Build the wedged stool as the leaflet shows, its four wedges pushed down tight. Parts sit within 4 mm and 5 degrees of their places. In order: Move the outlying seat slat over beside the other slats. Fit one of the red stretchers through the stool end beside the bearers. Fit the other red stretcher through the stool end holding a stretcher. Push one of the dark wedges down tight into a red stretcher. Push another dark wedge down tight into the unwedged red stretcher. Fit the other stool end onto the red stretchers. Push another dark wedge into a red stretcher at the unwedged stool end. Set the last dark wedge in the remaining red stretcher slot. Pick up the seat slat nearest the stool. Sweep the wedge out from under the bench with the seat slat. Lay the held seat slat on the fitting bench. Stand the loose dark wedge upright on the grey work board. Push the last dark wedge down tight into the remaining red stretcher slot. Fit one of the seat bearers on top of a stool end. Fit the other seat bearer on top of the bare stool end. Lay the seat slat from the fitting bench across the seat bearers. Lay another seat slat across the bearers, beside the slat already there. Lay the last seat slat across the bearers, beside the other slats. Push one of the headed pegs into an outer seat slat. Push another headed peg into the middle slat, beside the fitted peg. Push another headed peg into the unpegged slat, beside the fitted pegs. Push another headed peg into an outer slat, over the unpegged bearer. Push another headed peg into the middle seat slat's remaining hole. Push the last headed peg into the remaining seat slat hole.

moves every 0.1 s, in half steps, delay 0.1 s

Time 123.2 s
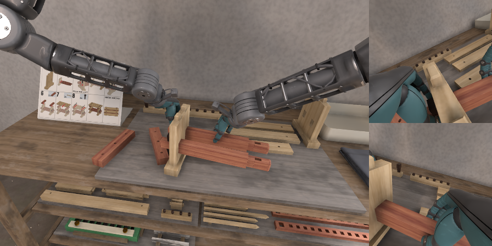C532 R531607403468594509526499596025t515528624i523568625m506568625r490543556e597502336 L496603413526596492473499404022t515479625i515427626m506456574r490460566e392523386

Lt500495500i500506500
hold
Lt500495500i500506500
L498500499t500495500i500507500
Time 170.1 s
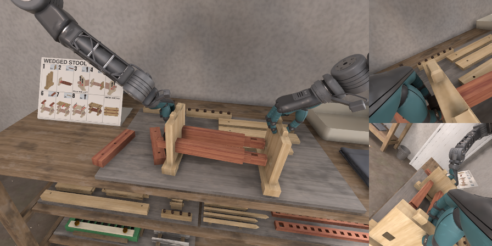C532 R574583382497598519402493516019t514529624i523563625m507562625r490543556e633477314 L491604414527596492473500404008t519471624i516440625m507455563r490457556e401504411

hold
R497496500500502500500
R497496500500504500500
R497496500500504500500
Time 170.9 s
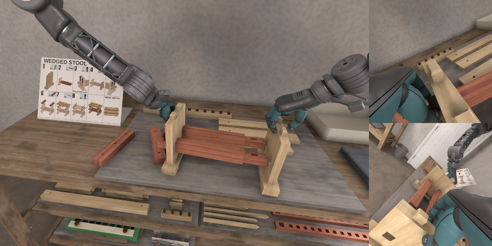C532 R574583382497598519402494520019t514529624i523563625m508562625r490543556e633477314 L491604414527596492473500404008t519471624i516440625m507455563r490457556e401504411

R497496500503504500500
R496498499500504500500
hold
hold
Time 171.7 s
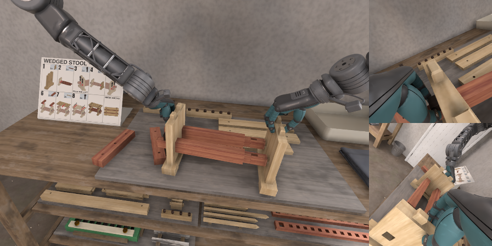C532 R573583382498598520403494523019t514529624i524563625m508563625r490543556e633477313 L491604414527596492473500404008t519471624i516440625m507455563r490457556e401504411

R492500501502500501500
R492500501
R492498501500500503500
R492498501e503502510
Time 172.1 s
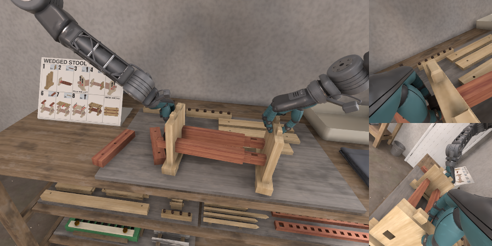C532 R571583382498598520403493523019t515529624i523563625m506562624r490543556e633478314 L491604414527596492473500404008t519471624i516440625m507455563r490457556e401504411

R490498503500500503500
R490498503502500504500
R487498501501500506500
R489498502
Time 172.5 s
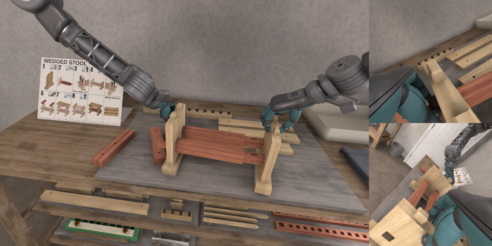C532 R570583383496598521403491523019t515529624i523563625m506562624r490543556e633478315 L492604414528596492473500404008t519471624i516440625m507455563r490457556e401504411

R490498503500500503500
R494498501
hold
hold
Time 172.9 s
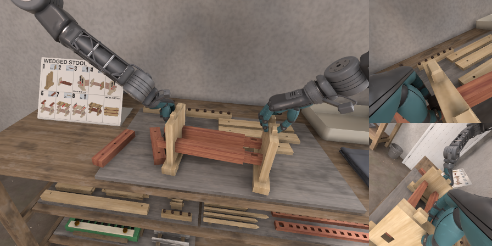C532 R569583383494598521403489523019t515529624i523563625m506562624r490543556e633479315 L492604414527596492473500404008t519471624i516440625m507455563r490457556e401504411

R497500500 L494514498
R497504500t502527490i499491497m499484492 L497514498
R498504499t502529489i499490497 L498512499
R498506499t501522493i499492498m499487494 L500512497t500470488
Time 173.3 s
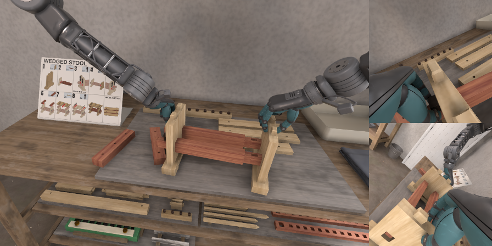C532 R568584383494598521403489523018t515529624i523563625m507562624r490543556e633479315 L492604414527596492473500404008t519471624i516440625m507455563r490457556e401504411

Rt500507498i500497499m499496498 L501512498
R498496499t500499500i500501500m500501500 L502512497
R498474499t500497500i500504500m500503500
R504454498t501507499i500498500m500499500r500497510
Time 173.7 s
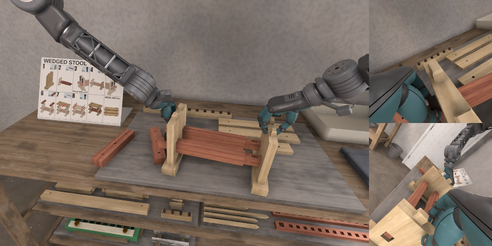C532 R568584383494598521403489523022t515526624i524564625m506563625r490543556e633478315 L492604414527596492473500404008t518470624i516440625m507455563r490457556e402504410

R529454491494500505500t502519495i499492498m500493498r500497508
R553468482488498513500t503529491i498486496m499488496r500499504
R575494475482498521500t503526489i498487495m499488495r500500497 Li505528487
R578524475480498525500t499492504i501501502m500500503r500500503
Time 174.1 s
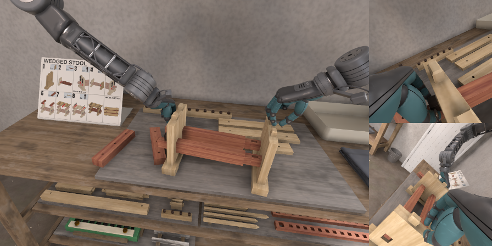C532 R575576381488598515404484523000t517546619i522556623m506555622r490541563e633471312 L492604414527596492473500404008t518470624i516440625m507455563r490457556e402504410

R563558481486500519500t499489506m501502504
R539584487492500511500t499490505i501500502m501501503
R519600491t499500502i500496501m500496501
R507606497t500504500i500495500m500495500
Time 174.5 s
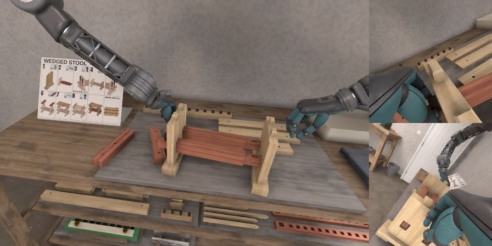C532 R586589377476597506406475524004t515537624i524557626m506555625r490540566e633482317 L492604414527596492473500404008t519470624i517440625m507455563r490457556e402504410

R501608498t500505500i500494500m500496500e489576542
R500606497t501509497i499494498m500496498r500500499e484574543
R501598498t502519492i497490495m499491495r500500497e479570539
R501588498t503529486i496485493m498486492
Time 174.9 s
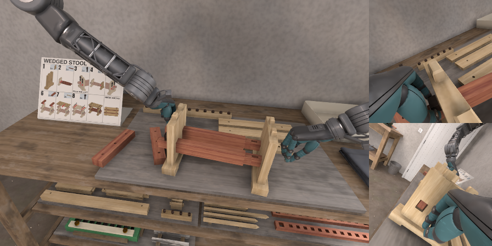C532 R586612377476597506406475524000t515542624i524551626m506551625r490540566e630497326 L492604414527596492473500404008t519470624i517440625m507455563r490457556e402504410

R501568498t502521491i497489496m499490495r500500497
R501546498t501511496i498493498m499494498r500500497
R501524498t500501499i499498499m498499500r500500497
Rt500500499i500498499m499500500r500500497
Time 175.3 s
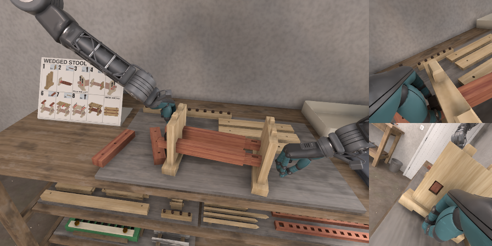C532 R586625377476597506406475524000t516545623i523551626m506549625r490540562e626506330 L492604414527596492473500404008t519470624i517440625m507455563r490457556e402504410

Rt500501499r500501498
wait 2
Rr500500501
R504498498 Lt501470488i504528487
R506498499
